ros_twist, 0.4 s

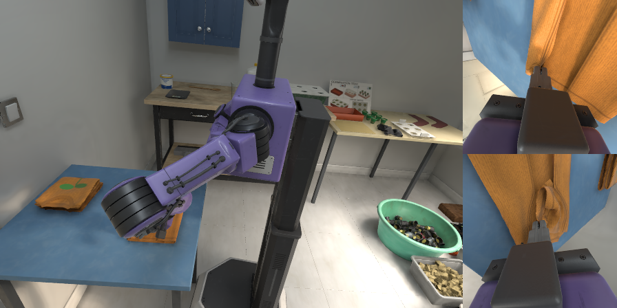R 360 -62 828, 63 10 -77, 76 11 64, 2. L 395 215 823, 61 9 -79, -78 -12 -61, 2. Base. Camera 59 788 1507, 8 -87 -49, -99 -14 9

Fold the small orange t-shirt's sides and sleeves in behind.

right_twist: {linear: {x: -0.005, y: 0.000, z: 0.002}, angular: {x: 0.00, y: 0.00, z: 0.00}}
right_gripper: {position: 0.032}
left_twist: {linear: {x: -0.005, y: 0.000, z: 0.003}, angular: {x: 0.01, y: 0.00, z: 0.00}}
left_gripper: {position: 0.030}
cmd_vel: {linear: {x: 0.000, y: 0.000}, angular: {z: 0.000}}
